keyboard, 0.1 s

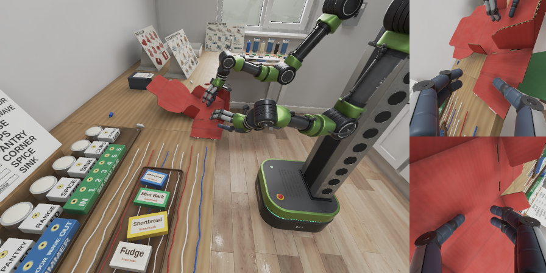R 33 467 897, -48 72 -51, -26 -67 -70, 45, tips 0 -32 145, 12 30 146, -12 30 146. L 71 433 664, -79 30 53, 49 83 26, 54, tips 0 36 145, 12 -35 147, -12 -35 147. Base. Camera 506, 2 62 79, 100 -4 0

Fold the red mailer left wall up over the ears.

R> z26 L> d7 f4 s7 i4 q5 l2
